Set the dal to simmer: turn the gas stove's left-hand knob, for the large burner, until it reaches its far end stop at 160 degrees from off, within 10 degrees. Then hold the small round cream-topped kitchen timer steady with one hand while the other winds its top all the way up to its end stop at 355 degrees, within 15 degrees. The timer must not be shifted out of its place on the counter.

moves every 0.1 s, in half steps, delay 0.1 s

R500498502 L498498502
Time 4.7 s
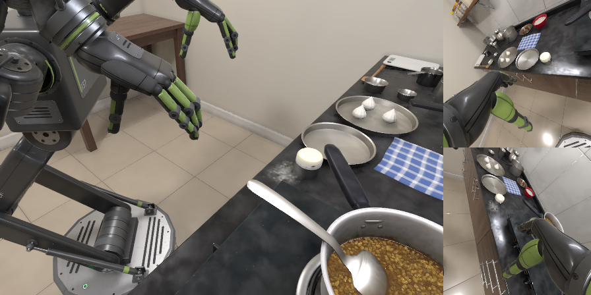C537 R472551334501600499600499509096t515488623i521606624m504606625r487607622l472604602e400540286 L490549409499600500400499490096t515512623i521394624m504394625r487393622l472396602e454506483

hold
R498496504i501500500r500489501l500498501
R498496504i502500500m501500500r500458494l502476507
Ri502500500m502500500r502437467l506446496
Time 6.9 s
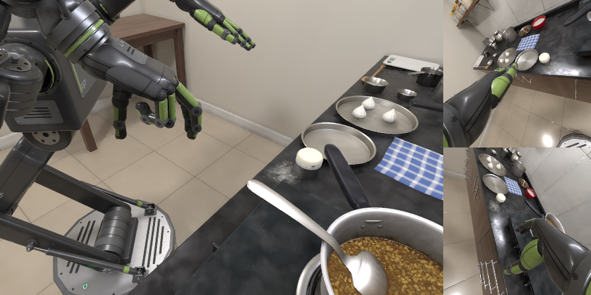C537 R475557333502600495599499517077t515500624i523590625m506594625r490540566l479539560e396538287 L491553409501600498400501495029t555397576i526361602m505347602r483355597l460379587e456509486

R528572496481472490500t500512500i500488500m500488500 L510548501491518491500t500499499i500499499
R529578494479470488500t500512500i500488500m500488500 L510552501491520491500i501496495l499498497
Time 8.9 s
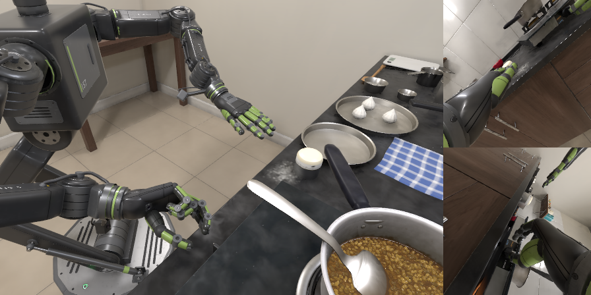C537 R487599320576515437563500577029t515525624i523568625m506569625r490540566l478539560e394545286 L514611407531591474439540568028t555396575i527359601m505347602r483355597l461379588e462553505

L500500502
hold
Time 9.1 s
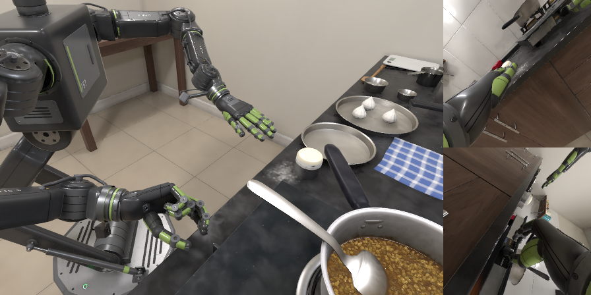C537 R487599320577514437563500577029t515525624i523568625m506569625r490540566l478539560e395545286 L514612407531591473440541568028t555396575i527359601m505347602r483355597l461379588e461554506

L498496502500498500500
hold
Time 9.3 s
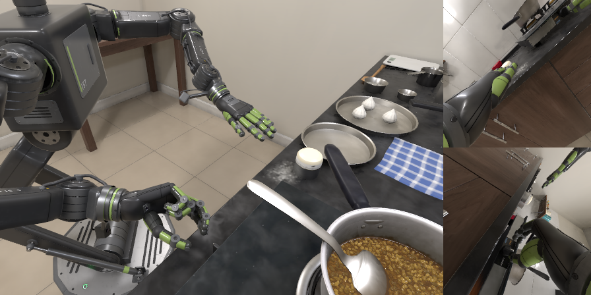C537 R487599320576514437564500577029t515525624i523568625m506569625r490540566l478539560e395545286 L514612407531591473440541568028t555396575i527359601m505347602r483355597l461379588e461554506

hold
R498494502
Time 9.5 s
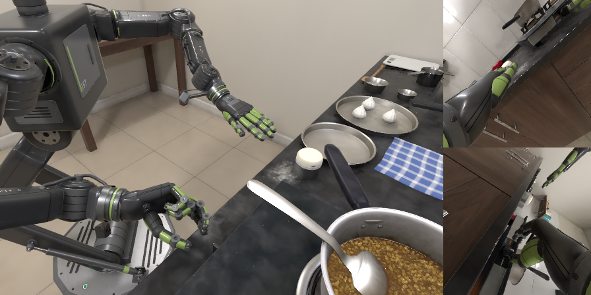C537 R487599320576514437564500577029t515525624i523568625m506569625r490540566l478539560e395545286 L514612407532591473439541568028t555396575i527359601m505347602r483355597l461379588e461554506

hold
hold
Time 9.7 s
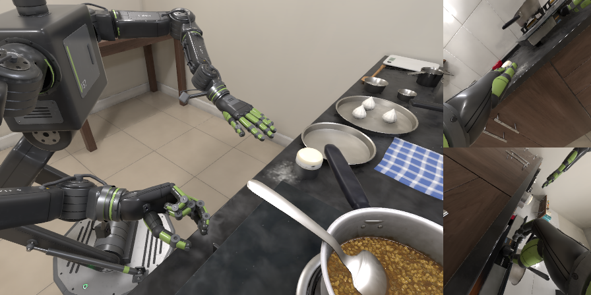C537 R487599320576514437564500577029t515525624i523568625m506569625r490540566l478539560e394545286 L514612407532591473439541568028t555396575i527359601m505347602r483355597l461379588e461554506

R500498502t500501500i500499500m500499500
R508498497t500504500m500498500l501500499
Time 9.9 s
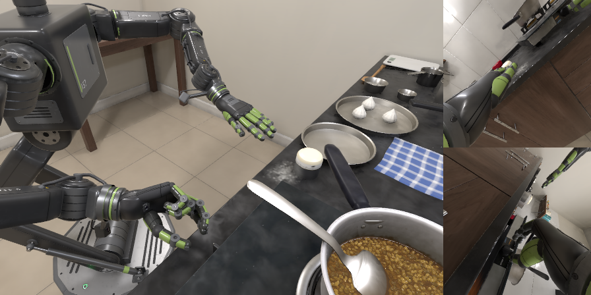C537 R487599320576514437564500577028t515525624i523568625m506568625r490540566l478539560e394545286 L514612407532591473439541568028t555396575i527359601m505347602r483355597l461379588e461554506

R515498491t501508498i500497499m500496499r500501498l501500498
R519500488t500501500i500499500m500499500r500500501l501500500
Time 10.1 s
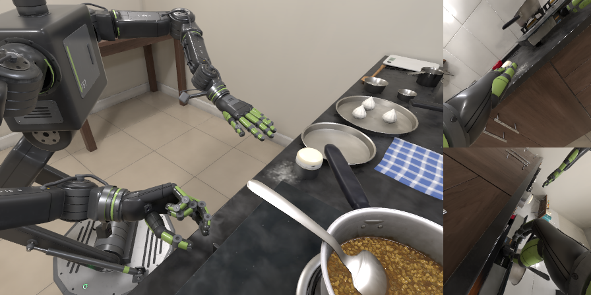C537 R489599319576514437564500577024t515529624i523567625m506567625r490540565l479539559e395545286 L514612407532591473439541568028t555396575i527359601m505347602r483355597l461379588e461554506

R521500486t500498500r500500501l500500501
R523498486i500501501l500500501
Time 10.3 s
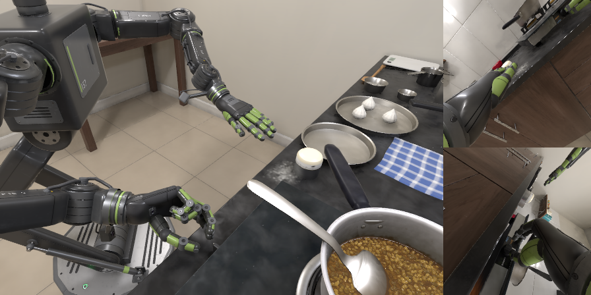C537 R491599317576514437564500577023t515528624i523567625m506566625r490540566l479539560e395545286 L514612407532591473439541568028t555396575i527359601m505347602r483355597l461379588e461554506

R523498484t500502500i500497500m500497500
R521498484t500506499i500498499m500497499r500500499l500500499
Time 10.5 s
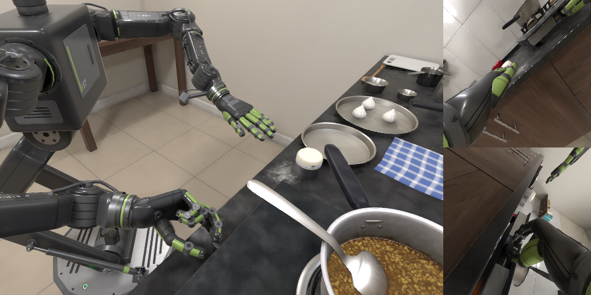C537 R494599315576514437564500577024t515527624i523566626m506566625r490540566l479539560e396546286 L514612407532591473439541568028t555396575i527359601m505347602r483355597l461379588e461554506

R517498487t500503500i500497500m500498500r500500501l500500499
R508498495t500505499i500497499m500497499r500500499
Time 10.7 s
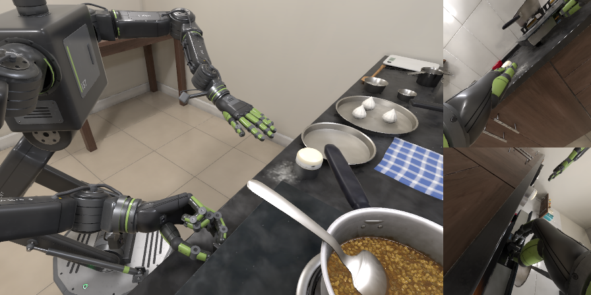C537 R497599313576514437564500577018t515531624i524564625m506564625r490540566l479539559e397546286 L514612407532591473439541568028t555396575i527359601m505347602r483355597l461379588e461554506

Rt500499501i500499501m500500501r500500501l500500501
R498496500t500504499i500499499m500497499r500500499l501500500
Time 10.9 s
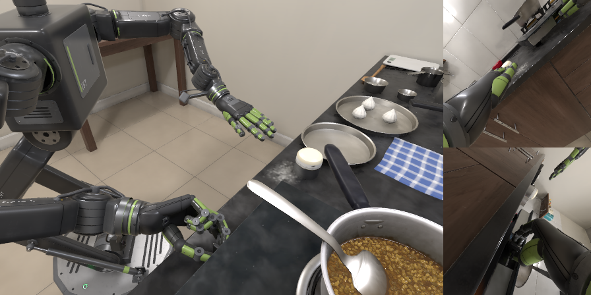C537 R497599313577514437563500577016t515532624i524563625m506563625r490540566l479539559e397546286 L514612407532591473439541568028t555396575i527359601m505347602r483355597l461379588e461554506

Rt501510497i499496499m500495498r500500497l501500498
Rt502520493i499490497m500490496
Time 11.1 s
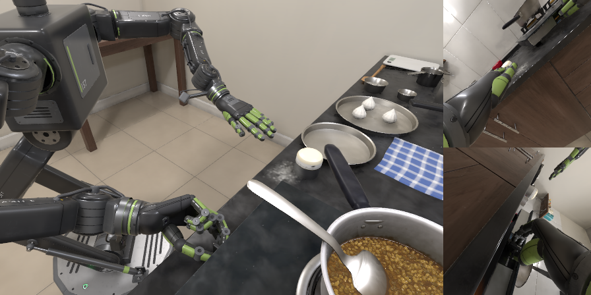C537 R497599313576514437564500577007t516538622i523560624m506560623r490540564l479539558e397546286 L514612407532591473439541568028t555396575i527359601m505347602r483355597l461379588e461554506

Rt503524490i498488496m500488495r500500497l501500497
Ri499490496r500500497l500500497
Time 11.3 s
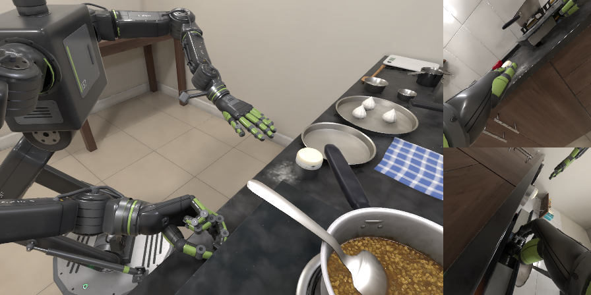C537 R497599313576514437564500577004t516540622i523559624m506559623r490540563l479539557e397546286 L514612407532591473439541568028t555396575i527359601m505347602r483355597l461379588e461554506

Rt502522490i498489496m499489495
Rr500500497l500500498
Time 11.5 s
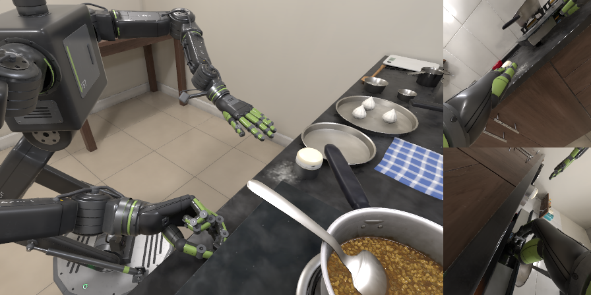C537 R497599313576514437564500577004t516540622i523558624m507558623r490540561l479539555e397546286 L514612407532591473439541568028t555396575i527359601m505347602r483355597l461379588e461554506

Rm499488495r500500497l500501498
Rt503523490i499488496l501501498
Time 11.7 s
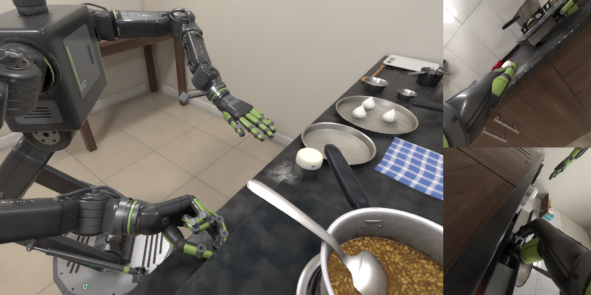C537 R497599313576514437564500577004t516540622i522558624m506558623r490540559l479540553e397546286 L514612407532591473439541568028t555396575i527359601m505347602r483355597l461379588e461554506

hold
R500498502498500502500i499489496r500501498l500501498
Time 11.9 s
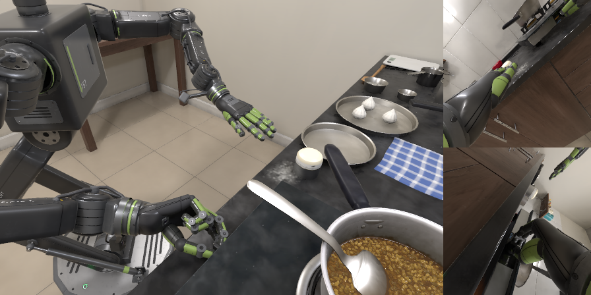C537 R497599313576514437564500577003t516540622i523558624m507558624r490540558l479540553e397546286 L514612407532591473439541568028t555396575i527359601m505347602r483355597l461379588e461554506

R500498502489496509500
R500498502478492518500
